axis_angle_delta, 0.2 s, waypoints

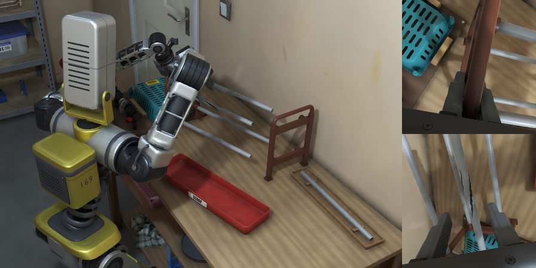R 491 -91 307, 49 0 -87, -87 5 -49, 49. L 572 112 257, 44 -6 -90, -4 -100 5, 14. Base. Camera -750 -1047 1200, 65 51 -56, 62 -78 0

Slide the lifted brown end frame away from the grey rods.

right position: -0.5 -1.8 0.0; rotation: 0.00 0.02 -1.00 1.9
left position: 0.3 -2.1 0.1; rotation: -0.23 -0.24 -0.94 2.1; gripper: 0.0
base: 0.0 0.0 1.7
